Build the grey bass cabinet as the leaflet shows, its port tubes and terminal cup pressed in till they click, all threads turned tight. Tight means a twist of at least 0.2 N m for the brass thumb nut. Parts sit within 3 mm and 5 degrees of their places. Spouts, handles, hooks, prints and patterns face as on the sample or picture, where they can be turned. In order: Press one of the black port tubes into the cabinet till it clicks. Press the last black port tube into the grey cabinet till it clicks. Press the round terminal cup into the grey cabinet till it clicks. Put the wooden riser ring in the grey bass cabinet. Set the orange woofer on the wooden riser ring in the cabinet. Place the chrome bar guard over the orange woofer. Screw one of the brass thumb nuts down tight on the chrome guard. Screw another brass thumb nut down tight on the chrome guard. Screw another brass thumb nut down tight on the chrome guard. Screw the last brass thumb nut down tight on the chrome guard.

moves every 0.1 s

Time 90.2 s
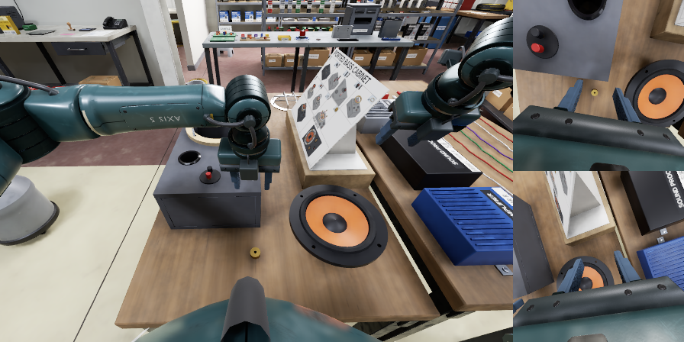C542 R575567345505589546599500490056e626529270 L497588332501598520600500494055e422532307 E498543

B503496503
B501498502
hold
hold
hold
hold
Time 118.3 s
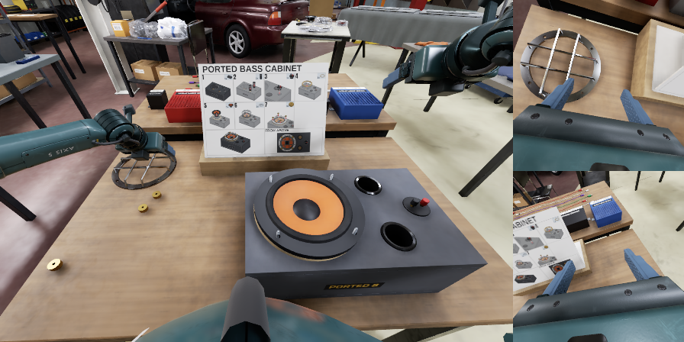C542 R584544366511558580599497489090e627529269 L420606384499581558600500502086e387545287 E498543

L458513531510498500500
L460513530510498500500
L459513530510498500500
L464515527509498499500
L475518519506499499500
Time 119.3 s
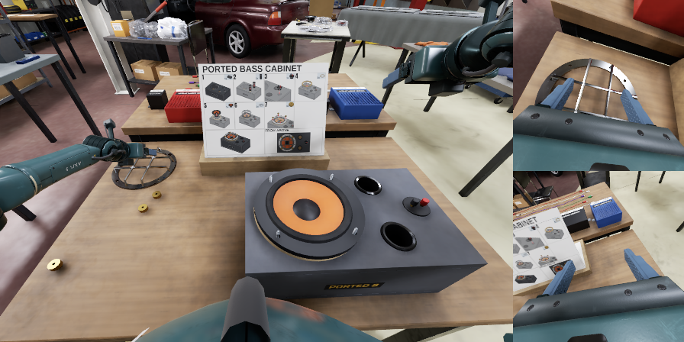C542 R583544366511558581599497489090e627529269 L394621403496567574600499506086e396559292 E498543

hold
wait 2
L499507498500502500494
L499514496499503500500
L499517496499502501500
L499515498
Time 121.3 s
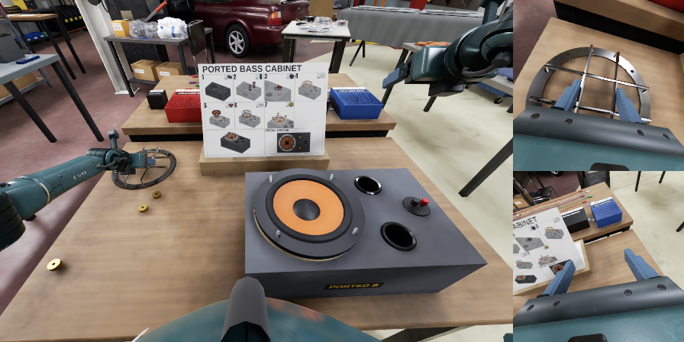C542 R583544366511558581599497489090e627529269 L393630402499568573600500502062e398564292 E498543

L500492500
L502483499
L509470496500504500500e481478492
L517463491500508500500e476475488
L524459487500511500500e476476486
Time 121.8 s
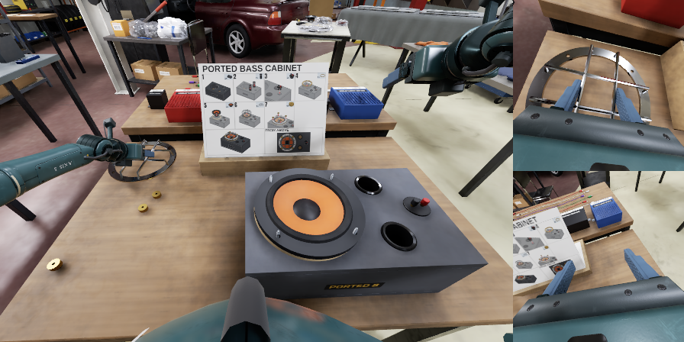C542 R583544366511558581599497489090e627529269 L398617399504569573600500494062e391556289 E498543

L529458485501512500500
L530457484501513500500
L531457483500514500500
L532457483500514500500
L534459482501514499500
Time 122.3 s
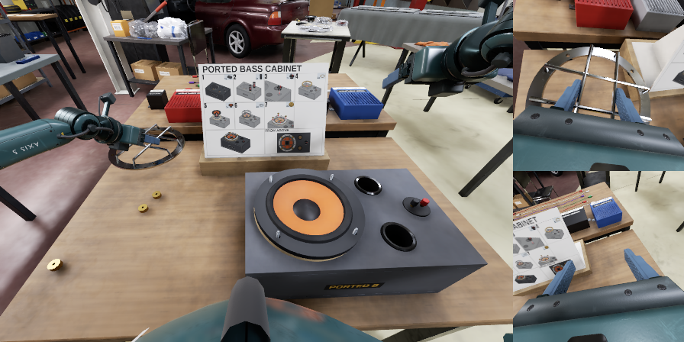C542 R583544366511558581599497489090e627529268 L413597391519569570596500473062e382546281 E498543

L536462481501515499500
L538464479501515500500
L540468477500515500500
L541473476500515500500e497489497
L545477475501515500500
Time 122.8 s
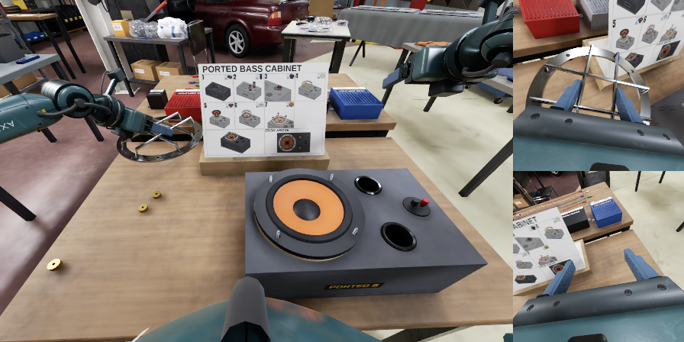C542 R583544366511558581599497489090e627529268 L436579378539569561584500446062e379540277 E498543

L545482474501515500500
L547486473500515499500
L547491473500514499500
L548495472500514500500
L546497473500513500500
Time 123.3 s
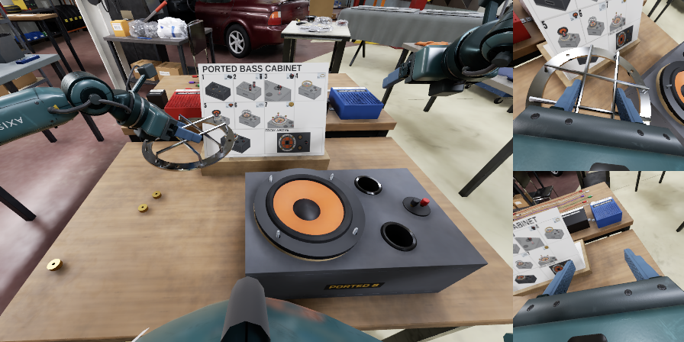C542 R583544366511558581599497489090e627529269 L461574363554568548566500425062e380539280 E498543

L545497473500513500500e509498511
L546498472500513500500e510497512
L546498472500513500500e512498514
L546498472500514500500e514499515
L545497472500514500500e517498517
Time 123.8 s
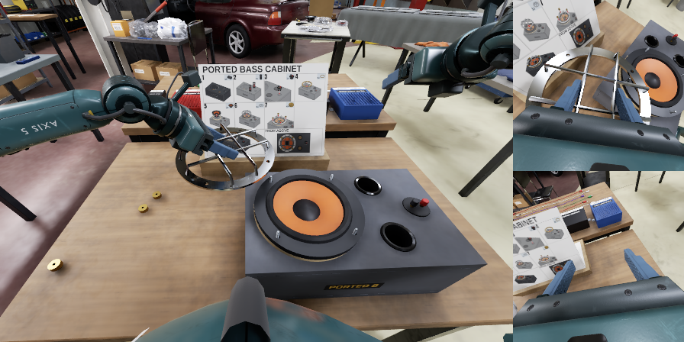C542 R583544366511558581599497489090e627529268 L484574349564569535548500412062e387538287 E498543

L545497472500513500500e518497517
L545497472501513499500
L545498471500513499500
L544497472500513500500
L544497472500513500500
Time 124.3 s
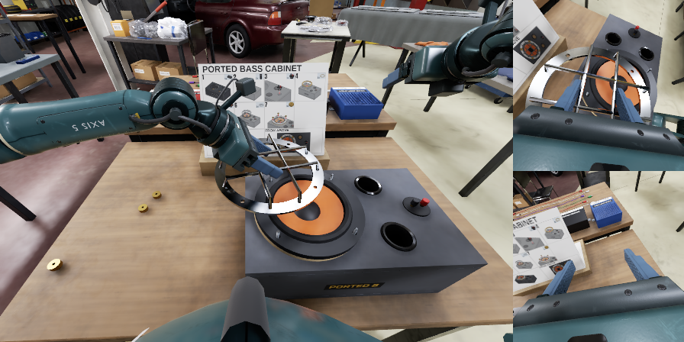C542 R583544366511558581599497489090e627529269 L511572332571568516522500402062e399537297 E498543

L544497472500513500500
L542499473500512500500
L533504479500510500500
L524509484500507499500
L512510492500503499500e510503504
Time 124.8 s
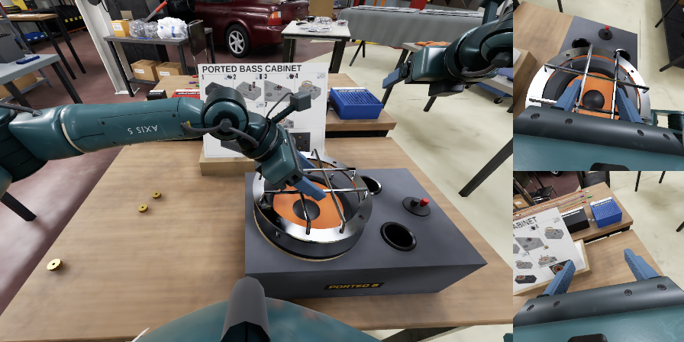C542 R583544366511558581599497489090e627529269 L530575320573568502503500400062e415539305 E498543

L503509498500501500500
L500504500
hold
hold
L499499500
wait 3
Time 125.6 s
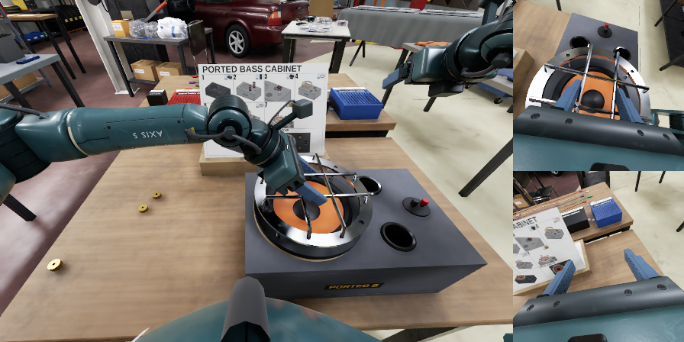C542 R583544366511558581599497489090e627529268 L530577320573568502503500400062e416540306 E498543

L499503500
L499507501499500499500
L499508501
L499506501499500499500
L499503500
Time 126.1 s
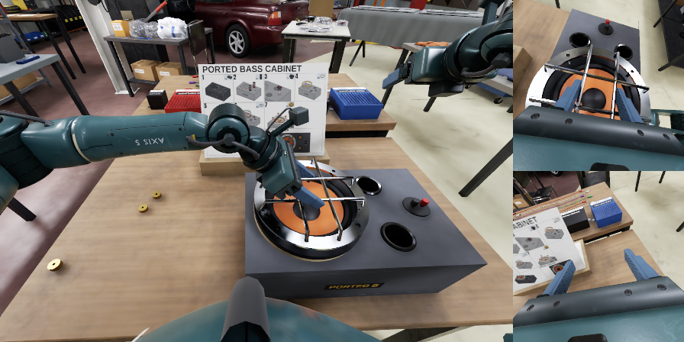C542 R583544366511558581599497489090e627529268 L529580321574568501503499400062e415542305 E498543

hold
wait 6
L500499499
L501498499
L501498499
hold
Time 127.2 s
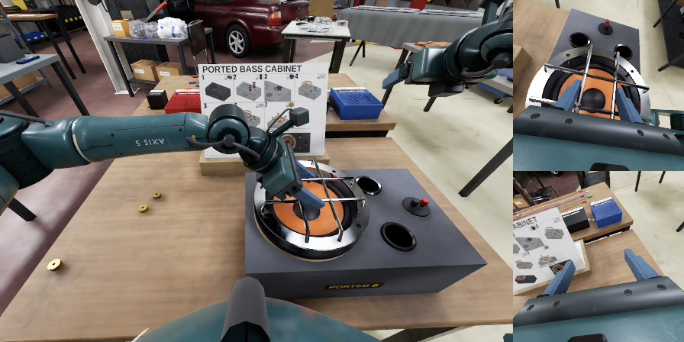C542 R583544366511558581599497489090e627529268 L530580320574568501503499400062e415542305 E498543

hold
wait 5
L500500500500499500500
L500502500501499501500
L500504499
L500504499500500500500
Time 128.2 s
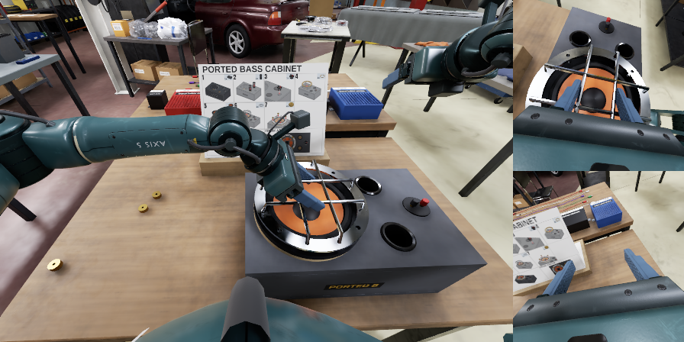C542 R583544366511558581599497489090e627529269 L530581320573568502504500400062e415542306 E498543

L500505500
L500505500
L500505500
L500504500
L500504500
